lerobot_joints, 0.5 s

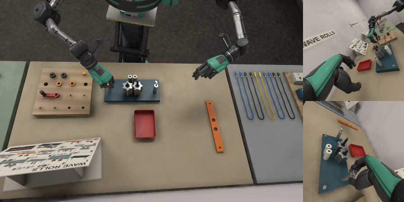R joints 54 38 -55 104 69 -68 -10, 478 -41 128, 0 1 -100, 46 89 1, 13, tips 14 31 124, 24 59 125, 6 59 125, -10 43 56, -22 42 51. L joints 128 111 -125 103 140 -58 -74, 403 400 215, 32 -38 -87, -55 67 -50, 53, tips 15 -13 124, 24 -81 126, 7 -80 126, -10 -40 66, -22 -39 60. Torso joints 321. Base. Camera 891 160 924, -41 3 -91, -13 99 9
{"right_j1.pos": 54.2, "right_j2.pos": 37.9, "right_j3.pos": -54.5, "right_j4.pos": 103.6, "right_j5.pos": 68.9, "right_j6.pos": -67.8, "right_j7.pos": -10.4, "right_grip.pos": 13, "right_thumb_x.pos": 14.3, "right_thumb_y.pos": 31.3, "right_thumb_z.pos": 124.1, "right_index_x.pos": 23.9, "right_index_y.pos": 59.2, "right_index_z.pos": 125.3, "right_middle_x.pos": 5.6, "right_middle_y.pos": 58.7, "right_middle_z.pos": 125.4, "right_ring_x.pos": -10.4, "right_ring_y.pos": 42.8, "right_ring_z.pos": 55.7, "right_little_x.pos": -21.9, "right_little_y.pos": 41.6, "right_little_z.pos": 50.9, "left_j1.pos": 127.8, "left_j2.pos": 110.6, "left_j3.pos": -124.7, "left_j4.pos": 103.3, "left_j5.pos": 139.9, "left_j6.pos": -58.0, "left_j7.pos": -73.5, "left_grip.pos": 55, "left_thumb_x.pos": 14.8, "left_thumb_y.pos": -12.8, "left_thumb_z.pos": 124.3, "left_index_x.pos": 24.0, "left_index_y.pos": -80.7, "left_index_z.pos": 125.6, "left_middle_x.pos": 6.8, "left_middle_y.pos": -80.4, "left_middle_z.pos": 125.6, "left_ring_x.pos": -10.0, "left_ring_y.pos": -40.0, "left_ring_z.pos": 65.8, "left_little_x.pos": -21.6, "left_little_y.pos": -39.3, "left_little_z.pos": 59.6, "t1.pos": 321.0, "forward.pos": 0.0, "left.pos": 0.0, "turn_left.pos": 0.0}

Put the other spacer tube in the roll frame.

{"right_j1.pos": 52.2, "right_j2.pos": 37.8, "right_j3.pos": -55.4, "right_j4.pos": 102.7, "right_j5.pos": 67.4, "right_j6.pos": -65.4, "right_j7.pos": -11.5, "right_grip.pos": 0, "right_thumb_x.pos": 16.8, "right_thumb_y.pos": 48.8, "right_thumb_z.pos": 118.8, "right_index_x.pos": 22.1, "right_index_y.pos": 49.8, "right_index_z.pos": 122.5, "right_middle_x.pos": 6.2, "right_middle_y.pos": 50.8, "right_middle_z.pos": 121.7, "right_ring_x.pos": -10.2, "right_ring_y.pos": 42.3, "right_ring_z.pos": 55.7, "right_little_x.pos": -21.4, "right_little_y.pos": 41.2, "right_little_z.pos": 51.7, "left_j1.pos": 127.8, "left_j2.pos": 110.6, "left_j3.pos": -124.7, "left_j4.pos": 103.3, "left_j5.pos": 139.9, "left_j6.pos": -58.0, "left_j7.pos": -73.5, "left_grip.pos": 55, "left_thumb_x.pos": 14.6, "left_thumb_y.pos": -12.9, "left_thumb_z.pos": 124.3, "left_index_x.pos": 23.9, "left_index_y.pos": -80.7, "left_index_z.pos": 125.6, "left_middle_x.pos": 6.8, "left_middle_y.pos": -80.5, "left_middle_z.pos": 125.5, "left_ring_x.pos": -10.0, "left_ring_y.pos": -40.1, "left_ring_z.pos": 65.9, "left_little_x.pos": -21.5, "left_little_y.pos": -38.7, "left_little_z.pos": 59.9, "t1.pos": 321.1, "forward.pos": -0.1, "left.pos": -0.1, "turn_left.pos": 0.0}
